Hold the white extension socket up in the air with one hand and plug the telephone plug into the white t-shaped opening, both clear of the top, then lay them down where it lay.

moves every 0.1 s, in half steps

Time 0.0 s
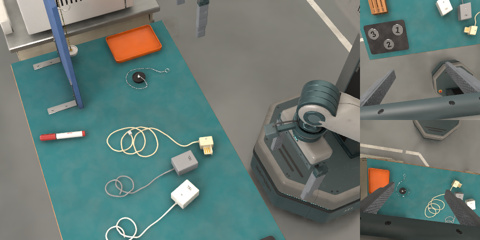C556 R508739497500600500539500408128e517696578 L566753385500600500461500592128e647703364

R502498504500500500460 L500498503500500500460
R504500498498506499460e501494498 L486502507499498502460
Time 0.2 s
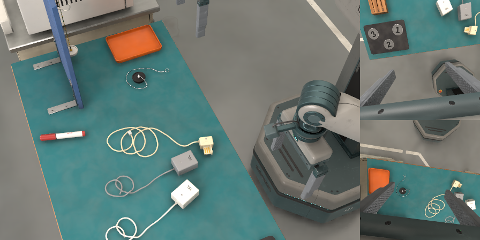C556 R508739497500600500539500408128e517696578 L566753385500600500461500592128e647703364

R507504492497514495460e503486500 L464508514496494505460
R509510484494524489468e503484500 L438518523495488506482
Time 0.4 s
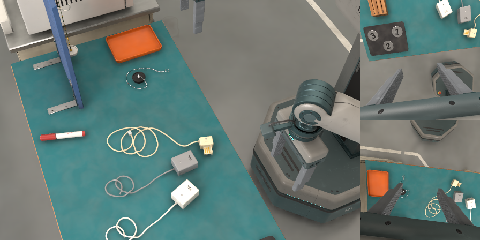C556 R509739497501600500536499407088e517695578 L564753385499600500460500592088e645703365

R510518477492532485500e503486500 L413530530495484509500
R512524474489538482500e500498500 L400542535494482510500
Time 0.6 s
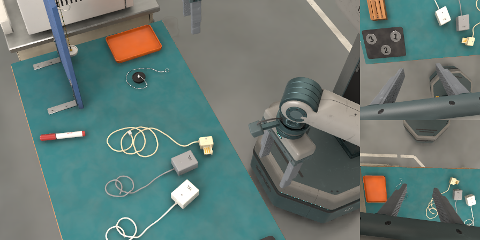C556 R510741494506600497525495403066e517694579 L555756388497600498455501589080e640703366

R515530471487540481500e497512500 L396550537492482512500
R515532471487540481500 L397556535492484512500
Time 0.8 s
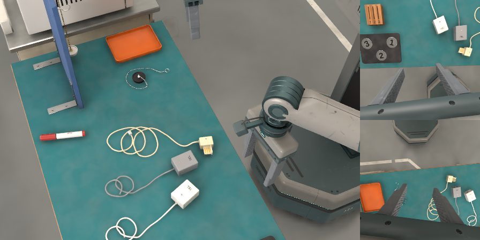C556 R510743492510599493516492402066e517694579 L548760390495600496451501587080e633704368

R515538471487540481500 L399560537492484512500
R515542471489542482500 L402564534492484512500
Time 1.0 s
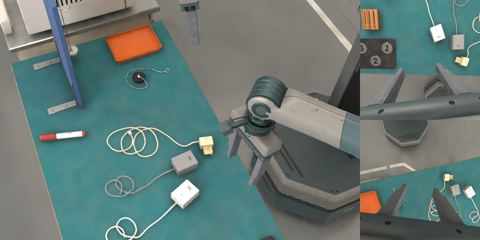C556 R512747488515598487500487401066e517696579 L538766394492599493446501584080e626706371

R514544469489542482500 L404568533492482512500
R515548468489542480500 L407572530492482512500
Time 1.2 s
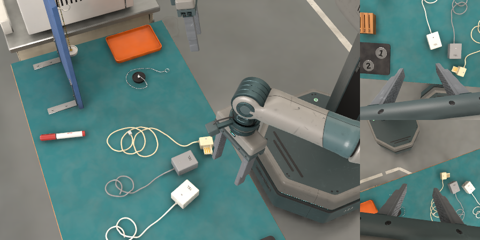C556 R513751486518597482487485402066e516700580 L529772396489599490442501581080e619709374

R515550468489540480500e495558509 L408576529492484512500
R514552469487540481500e495564512 L411578523492484512500
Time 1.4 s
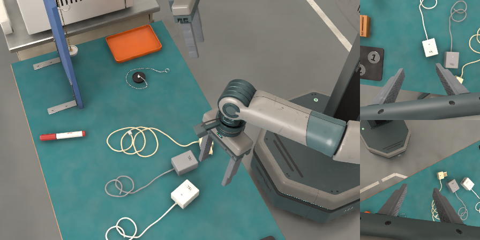C556 R514756483522595477475483405066e516704581 L522779398487598488438501578080e613712377

R514554469489542482500 L415584519491482513500
R514554469489542482500 L426580512492482512500
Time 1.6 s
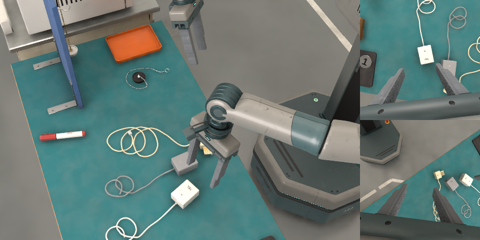C556 R515760480523593471462481409066e515709582 L514786400485598485434501575080e607716381

R512556468489542482500 L441572507494486510500
R512558468487540481500 L460552503495490509500
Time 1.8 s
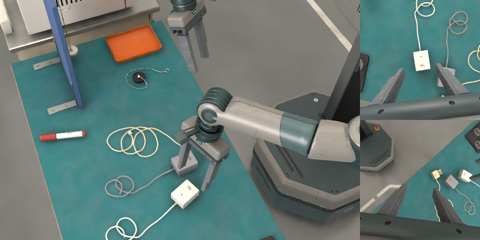C556 R516765477524591465450481415066e515713583 L509792401483597483431501572080e602719385

R512558465487540481500
R512558465487542481500 L494510500
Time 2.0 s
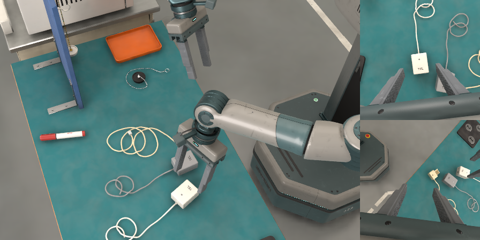C556 R516770474525588459440481423066e515718585 L508795401482597482429500571080e601721386

R512556465487542481500
R511556467489542482500
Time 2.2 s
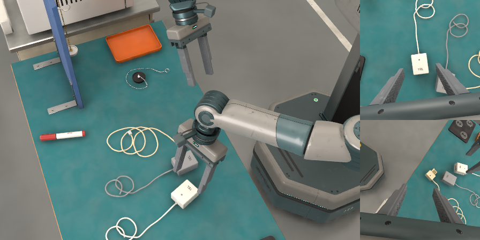C556 R517775471524585453429483431066e516723586 L508795400482597481429500571080e601721386

R509556465489540482500
R507554464489542482500
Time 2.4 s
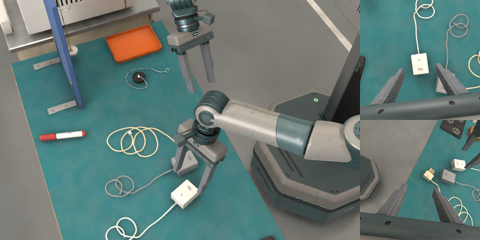C556 R518780468523582448421485441066e516727587 L508795400481596481430500571080e601721386

R509552463487542481500
R509548463487542481500
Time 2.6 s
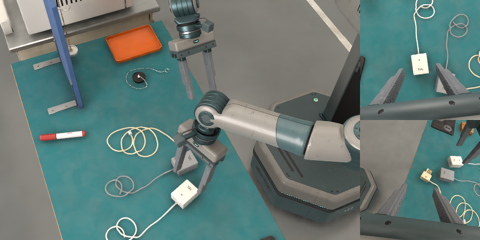C556 R518785465520579443413488452066e517731588 L507795400481596481430500571080e601721386

R507546464487540481500e508544499
R506544463489540482500
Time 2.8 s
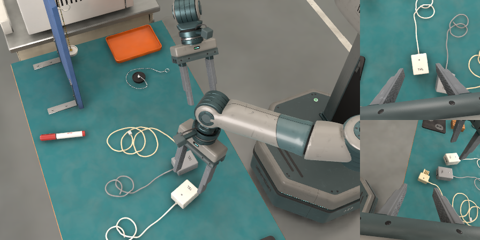C556 R519788462518577439409490460066e517735588 L508795400481596481430500571080e601721386

R507542461489542482500
R506536460490538484500
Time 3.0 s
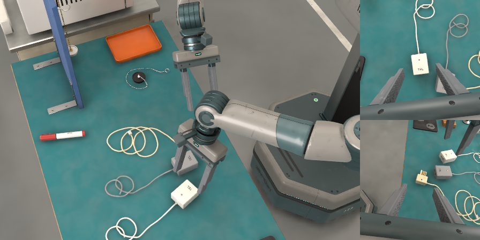C556 R519792459515574435404494472066e518738588 L508795400481596481430500571080e601721386

R507532461491530486500
R507522471494520492500
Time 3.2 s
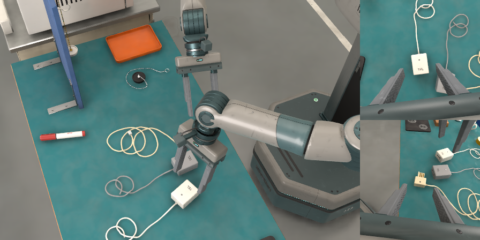C556 R519795455511571431401499483066e519741587 L508795400481596481430500571080e601721386

R505512483
R502502494498504499500
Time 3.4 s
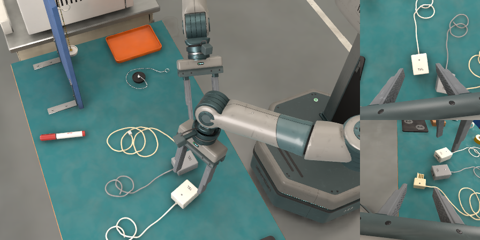C556 R520797453510571430401500486066e519743585 L508795400481596481430500571080e601721386

hold
hold
hold
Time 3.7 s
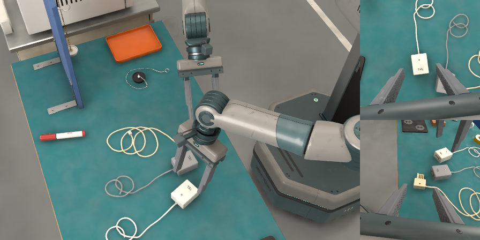C556 R520797453510571430401500486066e519743585 L508795400481596481430500571080e601721386

hold
hold
R503498503 L503496503
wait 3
R503500500 L502500501
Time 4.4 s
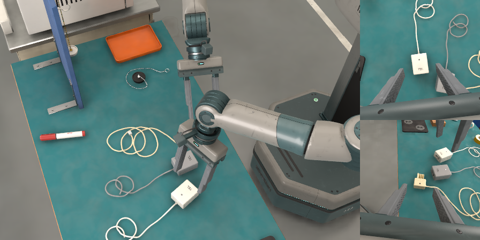C556 R520797453510571430401500486066e519743585 L508795400481596481430500571080e601721386

R505514486 L498520496
R506530468 L494542492501502498500
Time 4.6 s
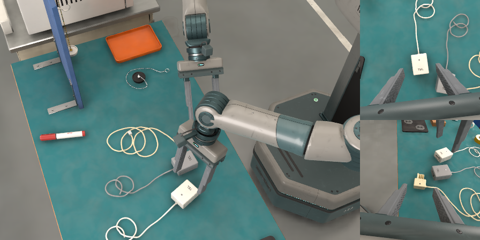C556 R520797453510571430401500486066e519744585 L507795400481596481430500571080e601722386

R508542454 L491560489
R511548448 L489568488
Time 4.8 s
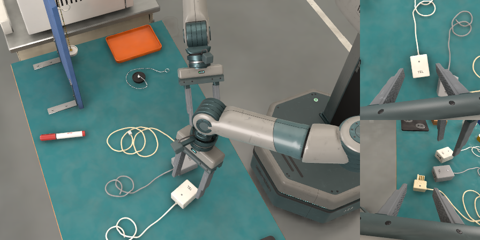C556 R520802448510571430401500486066e520746581 L506802399482597482430500571080e600724387

R510544453 L489564488
R509540460 L492554491
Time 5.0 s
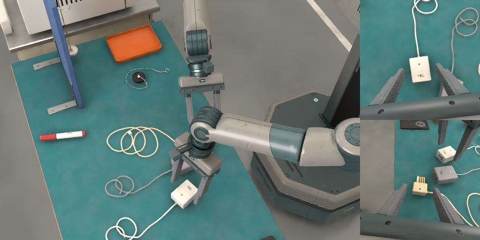C556 R521806444510571430401500486066e521749577 L505808398482597482430500572080e599727388

R507528471 L494538495
R506518481 L495526496
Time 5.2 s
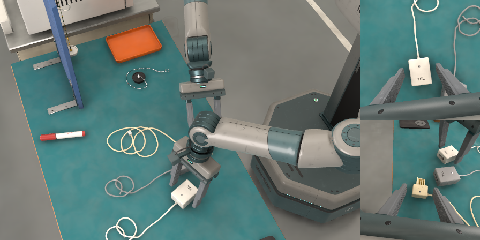C556 R522808441510571430401500486066e522751573 L505811397482597482430500572080e599730389

R504510490 L498514499
hold
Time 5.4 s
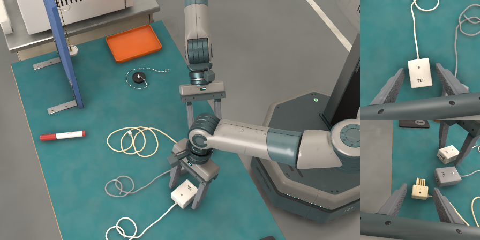C556 R522809440510571430401500486066e522751572 L504812397482597482430500572080e598731390

hold
hold
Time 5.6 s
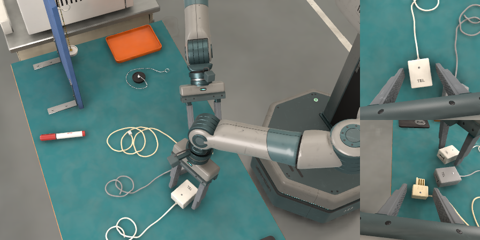C556 R522809440510571430401500486066e522751572 L504812397482597482430500572080e598731390

R503498503500500500460 L502498501500500500460
R503498503500500500460 L502498501500500500460
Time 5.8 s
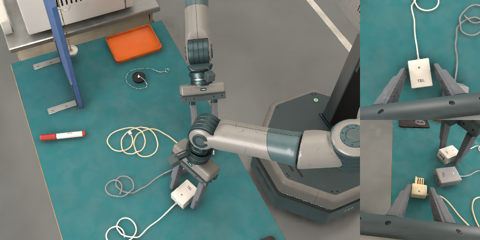C556 R522809440510571430401500486039e522751572 L504813397482597482430500572056e598731390

R502498501500500500460 L502498501500500500460
R502498501500500500490 L502496501499500502460
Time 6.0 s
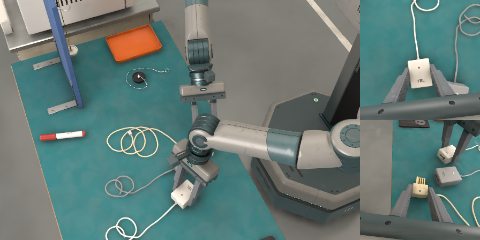C556 R522810440510571430401500486038e522751572 L504813397482597482430500572049e598731390

R502498501500500500490 L502496501499500502490
R502498501500500500490 L502496501500500500490
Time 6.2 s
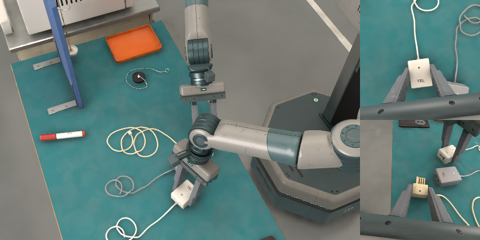C556 R522810440510571430401500486038e522751572 L504813397481597482430500572049e598731389

L502496501500500500490
hold
hold
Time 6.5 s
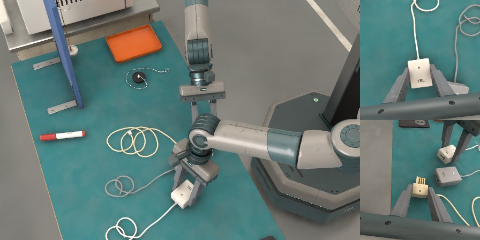C556 R522810440510571430401500486038e522751572 L504812397482597482430500572049e598731389

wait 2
R503480500 L502480501
R501462498498500499500 L502462501502500501500
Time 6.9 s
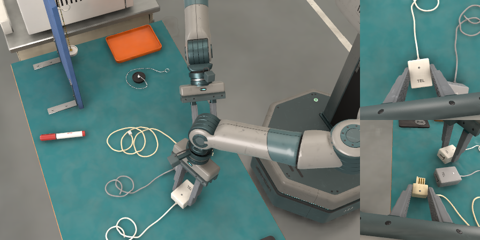C556 R522809440510571430401500486038e522751572 L504812397482597482430500572049e598730389

R500450497498504490500e491476495 L499450502509496505500
R501452496499510480500 L497450503519494511500
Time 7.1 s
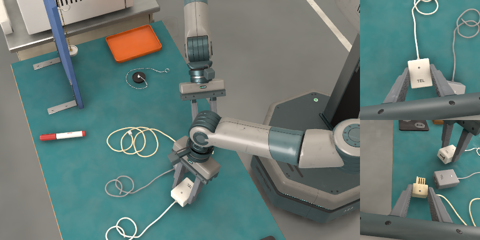C556 R522805440511570430401501486038e521749572 L504808397481597483430498571049e599729388

R499456492498514469500 L493454505528490517500
R501460490496518462500 L490454505535488520500
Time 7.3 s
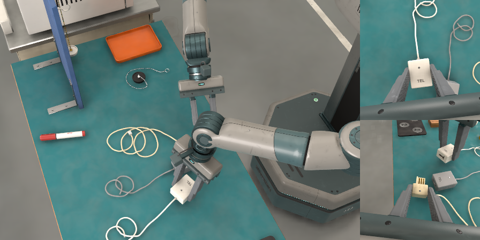C556 R522802439513569429401509490038e521748572 L503804397477597490428490569049e602728386

R499460489496520459500 L489454504537488522500
R499460489494522458500 L487456502538486523500
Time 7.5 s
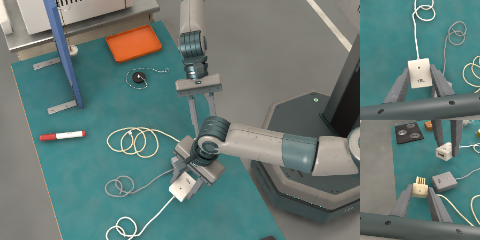C556 R521798438518566427402521496038e521748572 L502801397471596499427479564049e606728383

R498460487494520458500 L486456504538486523500
R496460486494520458500 L486458501540486524500
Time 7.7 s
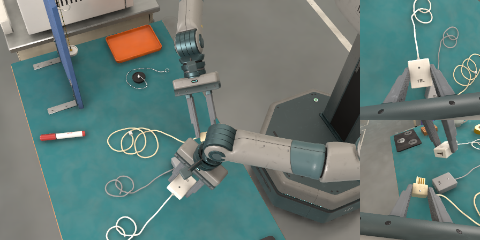C556 R521795437521563425406533501038e521749571 L501797397465593509426467558049e610730381

R495462485494520458500 L486460501540488524500
R493462483496522459500 L484462500540488524500
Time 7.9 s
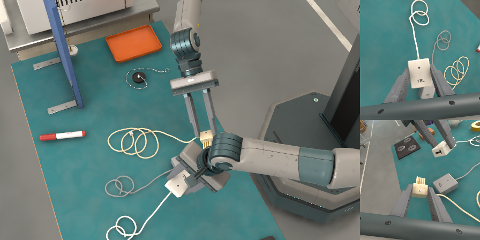C556 R520792435524559423411545506038e522750571 L500794397458589518426455551049e613731379

R495462482496522459500 L486464498538486523500
R492462482496522459500 L486466498538486523500
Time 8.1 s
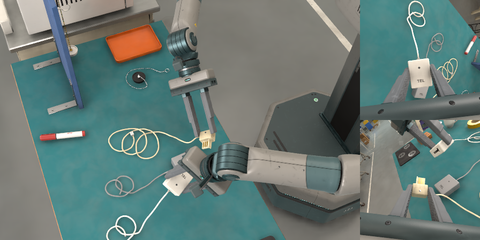C556 R520789434526555421417555511038e522751570 L498791397452584526428445542049e617734377

R492464482494520458500 L486468498538486523500
R490466481494520458500 L484468500539486526500
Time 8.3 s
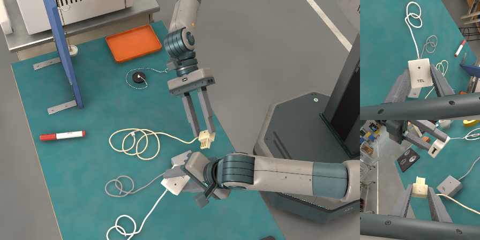C556 R519786432528551419426565515038e522752570 L497789397445577533430436533049e620737376

R490466481496522456500 L486472498540486524500
R489466480496522456500 L489474498538486523500
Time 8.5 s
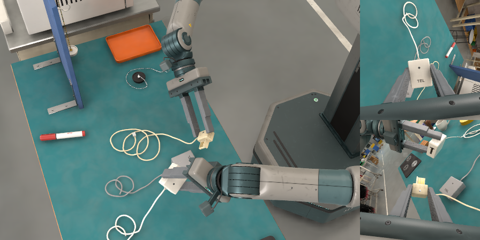C556 R518784430529546416436574519038e523754569 L496786396439569539434428522049e623740375

R489468480494522458500 L489476498538486523500
R487468478494520458500 L490476499537486524500
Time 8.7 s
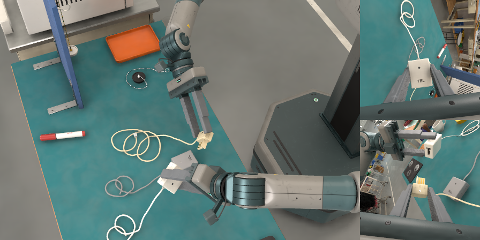C556 R517781428529542414447582522038e524755568 L495784396433560544438422511049e625744375

R486472480496522459500 L493480499534488522500
R487472478496522459500 L494482500531490519500
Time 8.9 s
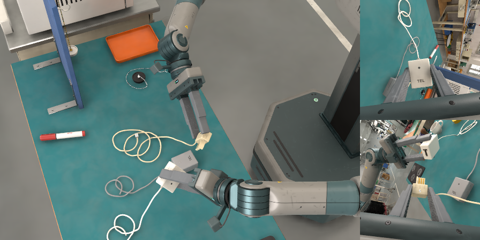C556 R516779426529537412459588523038e524756567 L494783396428550547443418500049e628748376

R487474478496522459500 L497486500524492515500
R487476478494520458500 L496490502519492511500
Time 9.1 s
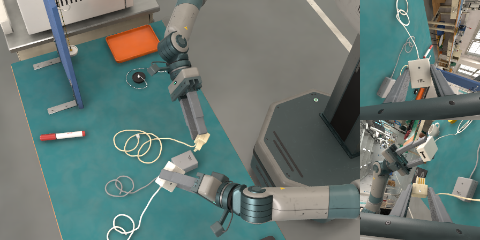C556 R515777424527533409471593525038e525757566 L493782396424543549447416492049e629752376

R484476478494520458500 L499492502
R484478478494520458500
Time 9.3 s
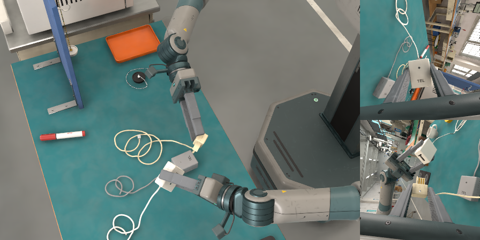C556 R513775422526528407485596525038e526758565 L493781395422539549449415487049e630754377

R482480479496522456500 L500496503502500501500
R483484480496522456500
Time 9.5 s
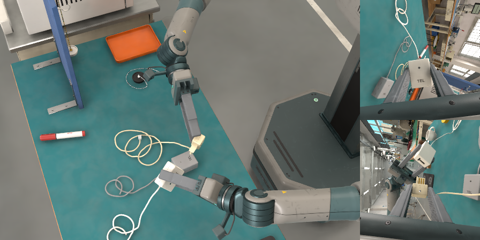C556 R512773420523524406498597524038e526759564 L493781395422538549450415487049e630754377

R484486478496522456500
R483488480496522459500
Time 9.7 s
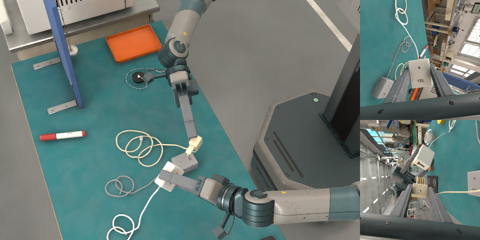C556 R510772418520520404513597522038e527760563 L493781395422538549450415487049e630754377

R483488480496522459500
R483490483496520459500 L503496503
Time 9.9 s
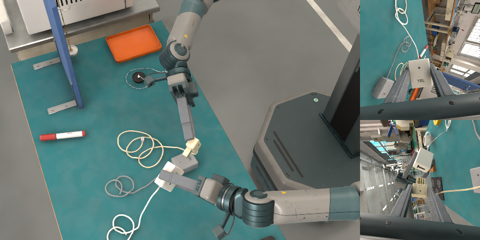C556 R509772416516517403526595520038e527761562 L493781395422538549450415487049e630754377

R485494484496518462500
R485496487496516468500
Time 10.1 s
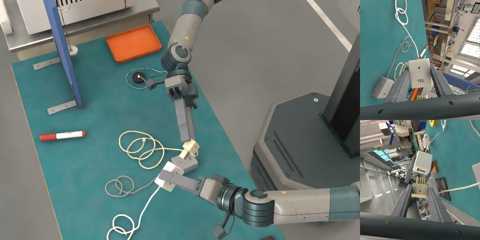C556 R507771414512514402538591517038e528762561 L493781395422538549450415487049e630754377

R486500485497514476500
R488502487499510483500
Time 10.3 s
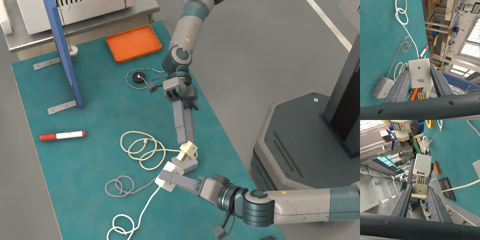C556 R506771413509512401546588515038e528762560 L493781395422538549450415487049e630754377

R492502491
R497500495
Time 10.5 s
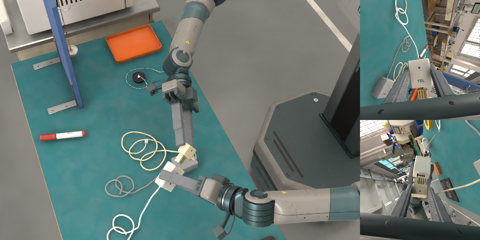C556 R505772411508512401549586514038e528762559 L493781395422538549450415487049e630754377

hold
hold
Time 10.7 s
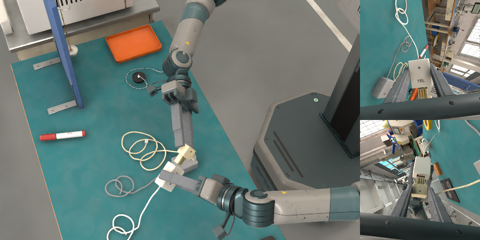C556 R504772411507512401550586514038e529762558 L493781395422538549450415487049e630754377

R502496504
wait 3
R502496504 L502496504
hold
hold
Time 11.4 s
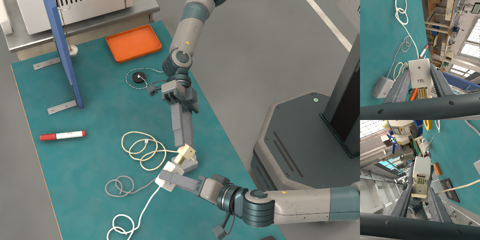C556 R504772411507512401550586514038e528762559 L493781396422538549450415487049e630754377

hold
R500496503
R500496500503502497500
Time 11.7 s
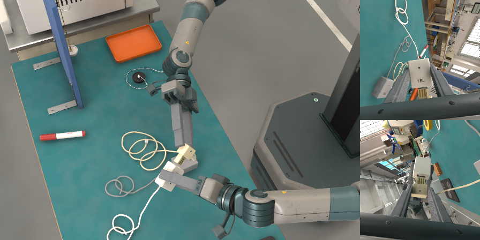C556 R504772411507512401550586514038e528762559 L493781396422538549450415487049e630754377

R500496497
R498498493503502497500
